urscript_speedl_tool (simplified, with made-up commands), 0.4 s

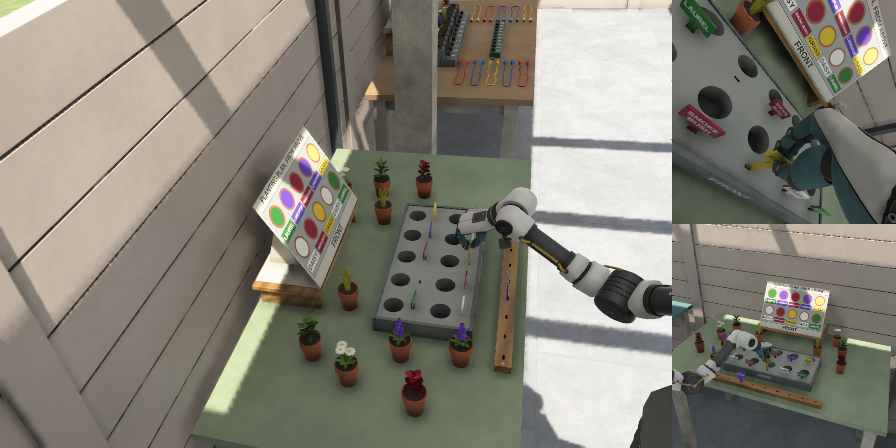R 271 1089 1276, 2 95 31, -95 -8 30, 0, tips 15 40 124, 24 53 125, 7 54 125, -10 43 56, -22 42 51. Base. Camera 1161, -6 61 79, 100 9 0

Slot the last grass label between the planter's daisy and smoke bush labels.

speedl(in_tool([0.007, -0.002, 0.021, 0.00, 0.00, 0.00]), a=5)
rq_move(254)
set_thumb([0.000, 0.000, 0.000])
set_index([0.000, 0.000, 0.000])
set_middle([0.000, 0.000, 0.000])
set_ring([0.000, 0.000, 0.000])
set_little([0.000, 0.000, 0.000])
set_base([0.000, 0.000, 0.000])
